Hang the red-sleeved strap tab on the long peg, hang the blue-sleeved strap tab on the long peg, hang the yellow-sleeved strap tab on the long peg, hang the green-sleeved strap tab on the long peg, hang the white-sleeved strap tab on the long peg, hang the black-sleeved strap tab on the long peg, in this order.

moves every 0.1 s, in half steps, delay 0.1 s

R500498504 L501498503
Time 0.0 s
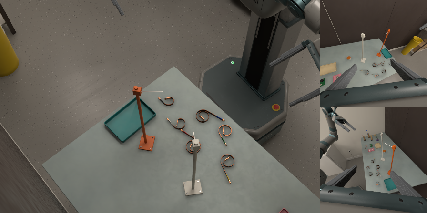C562 R468786509546561435411527463128e444805612 L581787422427568490464474590128e683808433

L503506499
L505520494502500501492
R497500505 L508548484504500500500
R495500506 L513580475506500501491
R491502509 L508608471510502503500
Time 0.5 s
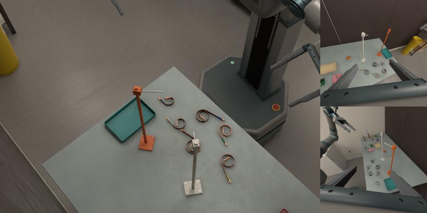C562 R468786509546561435411527463128e444804612 L581790421427568491464473589120e683810434

R488504510 L503628472510506503494
R485504512 L492638480512510504500e527578545
R482506513 L480642490512512504493
R478506516 L466640501510514503500
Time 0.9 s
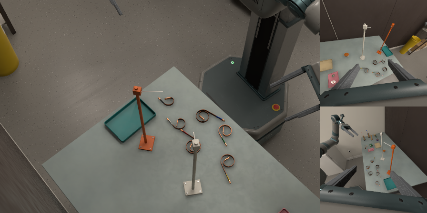C562 R466787510546561436411527463128e444805613 L582809416426567497467468589108e687824440

R476508517 L455636509509516505493
R473508518 L442630518506520505500
R473508518 L430626527505522507493
R472508520 L421620536504524506500
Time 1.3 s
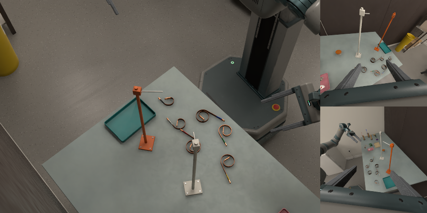C562 R462788512546561435411527463128e444806615 L575831416425566507476462589094e689832445

R470510519 L413612543501526507493
R468510519 L408602550498528508500e474476467
R467510521 L402594556498528508493e461462453
R469508520 L408580554496526507500e457442444
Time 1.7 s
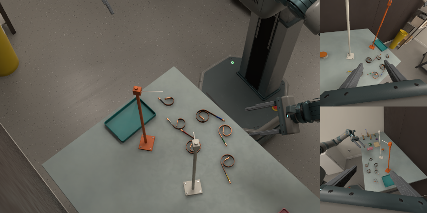C562 R458790514546561435411527463128e444807617 L562849421424563519490460591080e686833443

R475508519 L422562548495522506500e457436444
R481506515 L434546541495518506500
R485506512 L443538536495516506492
R485504512 L447534534495516506500e449500467
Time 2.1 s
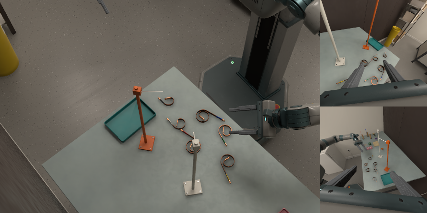C562 R453792516546561435411527463128e444807619 L548861429426560528504462592073e680825435

R483504512 L446532535493516505500e442554482
R483506512 L443532538493518505500e433598495
R482506513 L436532542493518505491e423614501
R479506514 L423540551490522506500e401618501
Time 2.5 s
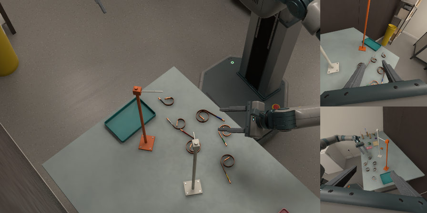C562 R450793518546561436411527463128e444808620 L540867434427559533513465593065e672829431

R476508517 L407548560486528506490
R473508518 L394558567481534506500
R473508518 L388562571477536506488
R474508516 L390570566472538506500
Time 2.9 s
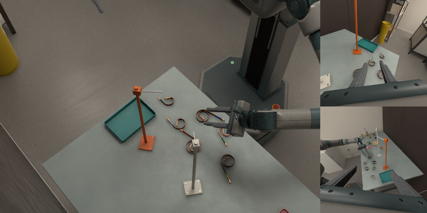C562 R447794520546561436411527463128e444808621 L526875442430559540527471592046e656847432

R478506516 L397576558469538504500
R481506515 L412588541466538501500
R485504512 L431600521463536497500
R488504510 L456606498463530493500
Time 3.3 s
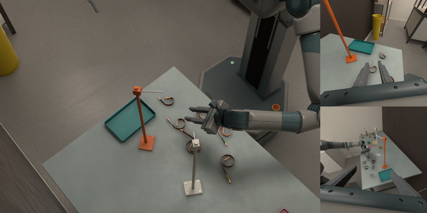C562 R442795522546561435411527463128e444808622 L509887451437564544547486587034e635859433

R489502508 L480606481467524490500
L497586474474518489500
R496500504 L508562475482512491500
L508534484
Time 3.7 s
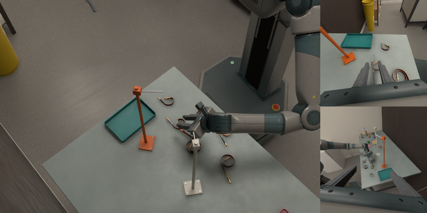C562 R440796523546561435411527463128e444808623 L504904450447574541560498580034e624862434

L506516492
hold
hold
hold
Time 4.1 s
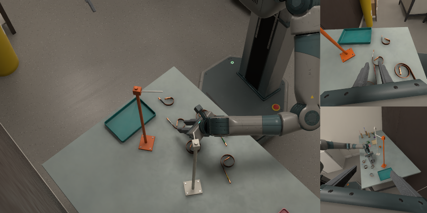C562 R440796523546561435411527463128e444808623 L504908448450577539562500579034e622862434

hold
hold
R505496503
L504496502
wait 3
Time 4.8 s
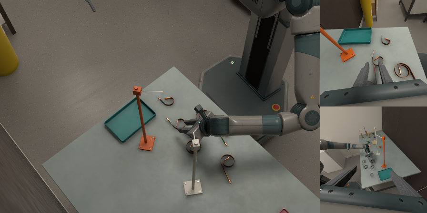C562 R440796523546561435411527463128e444808623 L505908448450577539562500579034e622862434

hold
L502518501500498500479
L504538502
L504550502
R504498502 L502546501500498500500
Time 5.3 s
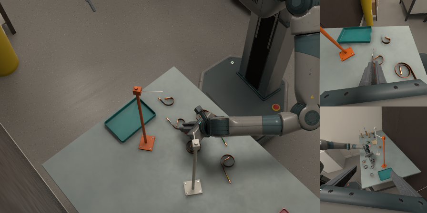C562 R440796523546561435411527463128e444808623 L505911448450577539561500579013e623863434

L501534498
L502522501
hold
L502504501
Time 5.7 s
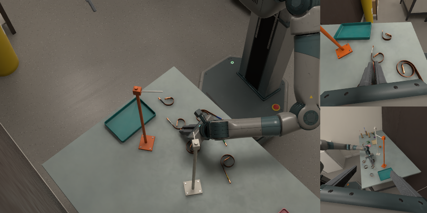C562 R440796523546561435411527463128e444808623 L505917448450577539561500579013e623865436

L502500501
L502498501500500500487
L502498501
hold
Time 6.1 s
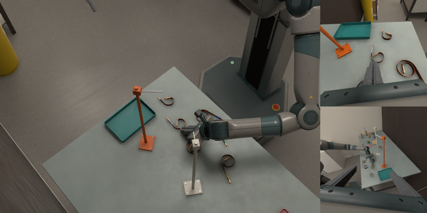C562 R440796523546561435411527463128e444808623 L505918448450577538561500580002e623865436

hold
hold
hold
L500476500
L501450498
